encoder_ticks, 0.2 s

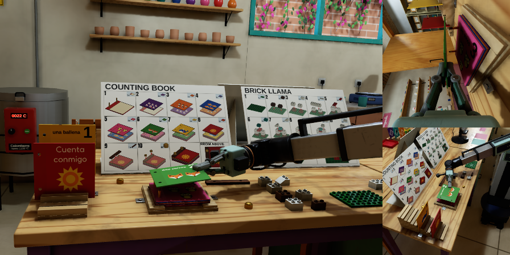R joints 56 73 112 110 88 -75 166, 630 -459 933, 93 36 -11, -12 0 -99, 2. Torso joints 666. Camera 870 413 1202, -23 -96 -17, -97 23 5
2681,2881,112,110,3045,1190,3942,2,666

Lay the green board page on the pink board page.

2681,2878,112,111,3044,1193,3943,0,666
